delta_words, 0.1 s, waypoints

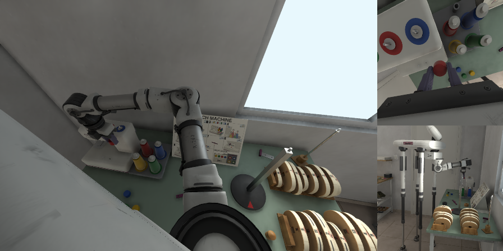R -365 480 366, 3 100 8, 95 0 -30, 32. Base. Head 29 46. Camera 1480, 0 72 70, 100 0 0

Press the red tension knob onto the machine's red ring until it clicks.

R left 25 up 24 away 38 tipaway 0 close 15 B500500500
